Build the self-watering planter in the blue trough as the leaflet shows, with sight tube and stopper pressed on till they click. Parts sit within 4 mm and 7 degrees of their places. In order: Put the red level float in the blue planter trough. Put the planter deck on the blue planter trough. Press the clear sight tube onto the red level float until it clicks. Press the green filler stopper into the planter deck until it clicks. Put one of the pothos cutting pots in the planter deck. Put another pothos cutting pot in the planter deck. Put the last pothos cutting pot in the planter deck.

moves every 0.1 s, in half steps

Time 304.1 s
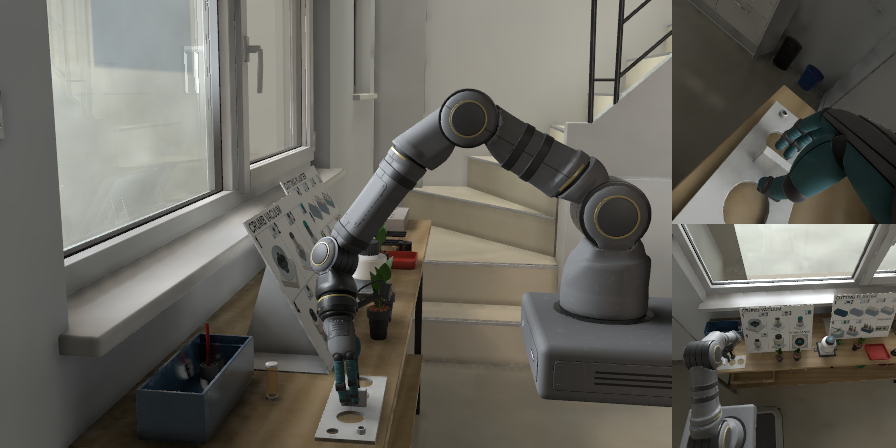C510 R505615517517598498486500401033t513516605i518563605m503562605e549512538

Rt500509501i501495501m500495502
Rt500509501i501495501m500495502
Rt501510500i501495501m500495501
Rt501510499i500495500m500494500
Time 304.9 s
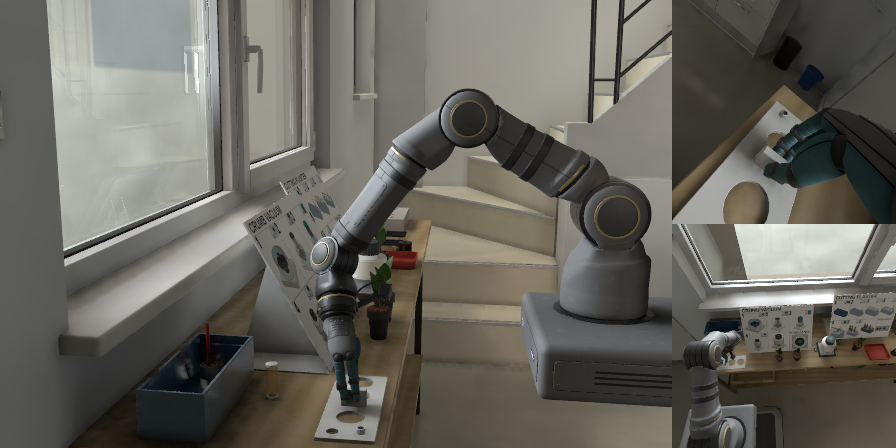C510 R505615517517598498486500401007t514531605i518551606m503550606e549512538

Rt500510497i499493499m501492498
Rt499512496i500495499
Rt499513496
Rt499514495
Rt498515495
R500480500
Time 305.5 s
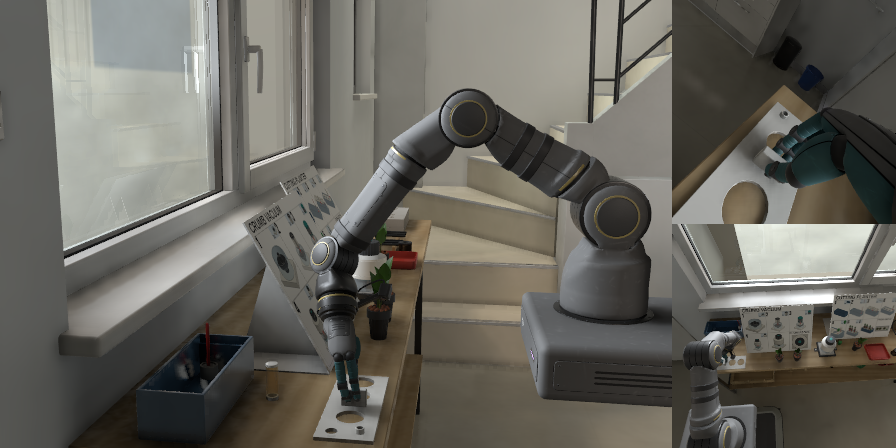C510 R505615517517598498486500401005t513531605i518550606m504549607e549512538

R500444502498504500500
R499410504498516500500
R500392508500536500500
R502392513500552500500
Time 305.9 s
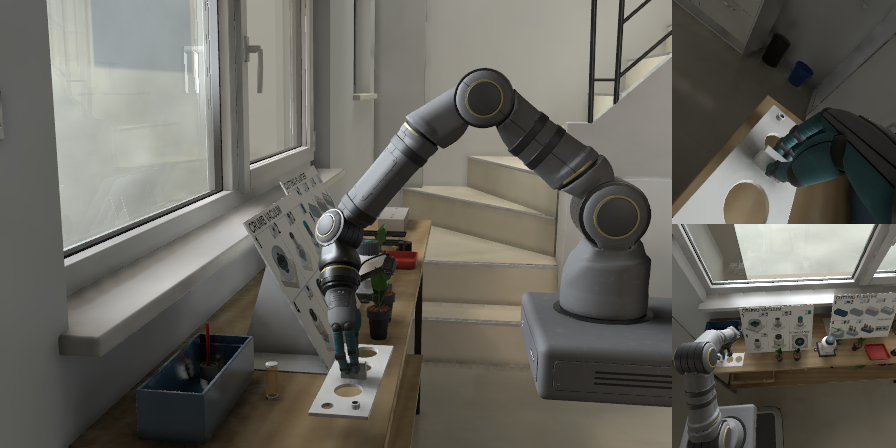C510 R505602518517598495475500403005t513532605i518550607m504550608e555504537

R501398515500566500500
R501410516498572500500
R501422516498574500500
R501438516498574500500
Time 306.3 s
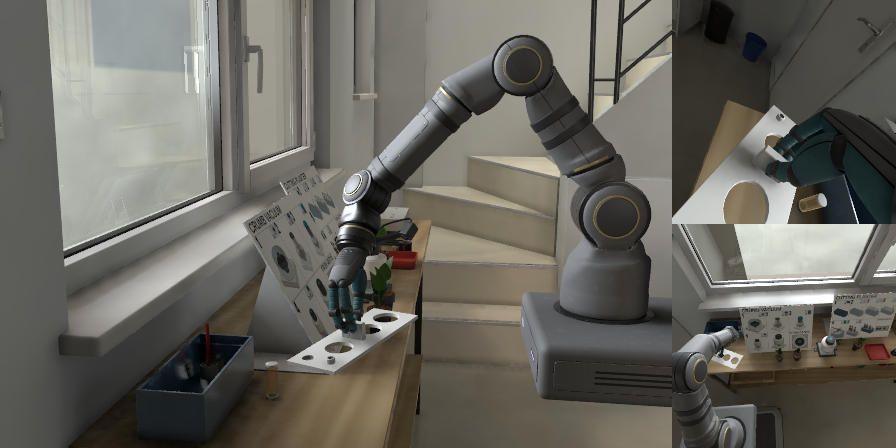C510 R505587520513598489439499421005t513532605i518550607m504550608e569492536

R501452516500574498500
R501468515500576498500
R499480514500576500500
R500490512500576500500
